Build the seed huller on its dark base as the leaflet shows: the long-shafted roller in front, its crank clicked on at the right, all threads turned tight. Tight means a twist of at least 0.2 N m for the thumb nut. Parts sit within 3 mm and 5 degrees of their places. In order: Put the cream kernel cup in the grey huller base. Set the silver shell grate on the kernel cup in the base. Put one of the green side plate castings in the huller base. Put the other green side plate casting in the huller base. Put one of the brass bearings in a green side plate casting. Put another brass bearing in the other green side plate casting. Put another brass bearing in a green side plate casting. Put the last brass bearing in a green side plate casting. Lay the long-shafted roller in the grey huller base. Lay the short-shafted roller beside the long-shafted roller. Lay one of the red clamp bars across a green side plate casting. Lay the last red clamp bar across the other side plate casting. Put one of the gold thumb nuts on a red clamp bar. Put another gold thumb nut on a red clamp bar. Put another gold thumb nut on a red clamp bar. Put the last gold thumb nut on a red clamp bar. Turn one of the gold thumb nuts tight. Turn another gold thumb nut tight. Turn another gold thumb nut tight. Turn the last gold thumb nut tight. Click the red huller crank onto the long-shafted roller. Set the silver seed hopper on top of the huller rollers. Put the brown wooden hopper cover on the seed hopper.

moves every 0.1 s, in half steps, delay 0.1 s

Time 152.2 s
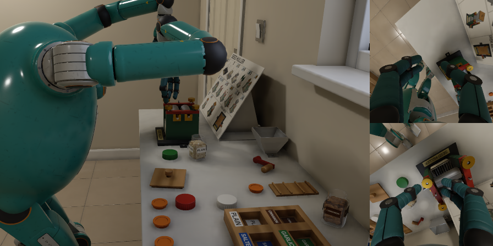C519 R486579548502600503521497598039t500471645i512528646m488528647e515534480 L479557610499600500588501453037t500527645i512473646m488473646e413515640

R501524494500486500500 L500502500500498500500t500502500i500499500m500499500
R500518498 L505504493500486500500
L513508485500472500500
R500500500500500500500 L522514474498452500500
L527522465498436500500e531496483
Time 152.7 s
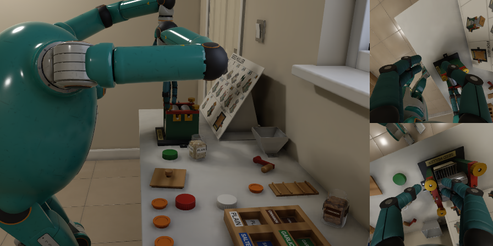C519 R486582547502600503515497599039t500471645i512528646m488528647e515536478 L481559607499600500596501473040t500529645i512472646m488473646e416516638

R500500500 L531524461500428500500
L533524461500426500500
L533524461500424500500
L533522461500424500500
L533524461500424502500
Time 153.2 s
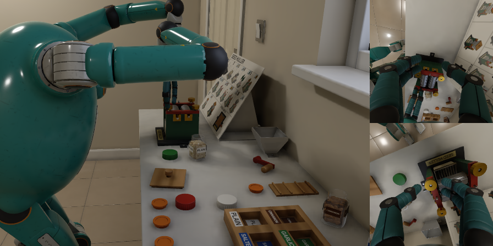C519 R486582547502600503515497599039t500471645i512528646m488528647e515536478 L490565596499600499591502541040t500529645i512472646m488473646e425515633

L531524463500424502500
L531524461500424500500
L531524461500424500500
L531524461500424502500e533496469
L531524461500424502500
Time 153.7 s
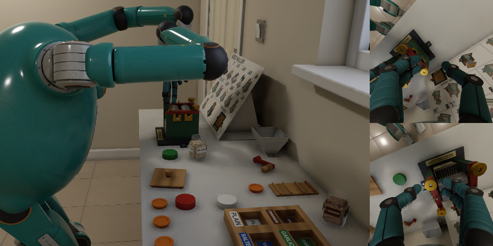C519 R486582547502600503515497599039t500471645i512528646m488528647e515536478 L498572586498600498542503591040t500529645i512472646m488473646e435516625

L531522461500424502500
L531522461500424502500
L527526465500434502500
L522526472500448502500
L513526483500466500500
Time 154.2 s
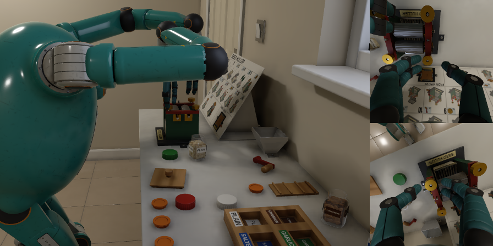C519 R486582547502600503515497599039t500471645i512528646m488528647e515536478 L506580576497600497477502597040t500529645i512472646m488473646e443518616

L505526492500484500500
L500518498
hold
hold
hold
R500506500498476498500t500502500i500499500m500498500 L500506500500476500500t500498500i500501500m500502500
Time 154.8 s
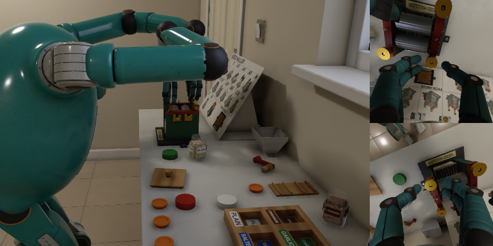C519 R486582547502600503515497599039t500471645i512528646m488528647e515536478 L506582575497600497473502596040t500529645i512472646m488473646e444519616

R498512498498452498500t500508498i500495499m500494499 L500512500500452500500t500491498i500506499m500506499
R498516498498444498500t500504500i500496500m500495500 L500516500502444502500t500495500i500504500m500504500
R500514500500448498500t500502500i500499500m500498500 L500514500502450502500t500493501i500507501m500507501
R500510500500468500500t500509498i500493499m500492498 L500510500500468500500t500497501i500508501m500504501
R500504500500488500500t500504500i500496500m500495500 L500504500500488500500t500496500i500504500m500505500
